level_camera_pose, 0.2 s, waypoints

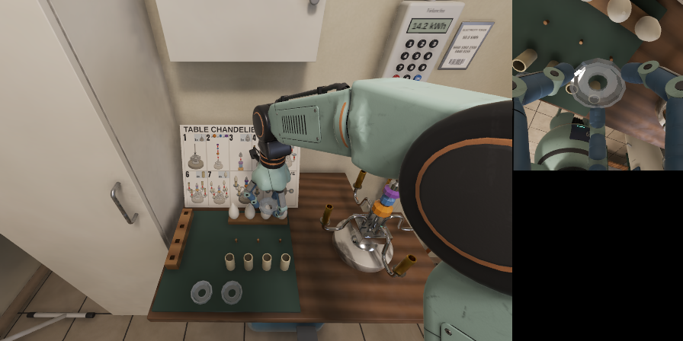R 36 461 389, -1 100 -1, 100 1 0, 51, tips 0 -34 146, 29 17 146, -28 16 146. Base. Head 0 41. Camera 636, 0 66 75, 100 0 0
R509615347499600499600501500051t500500500i500500500m500500500 B500500500 E500500

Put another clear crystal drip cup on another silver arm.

R520612353500600499600500500036t500510497i486493495m514493495
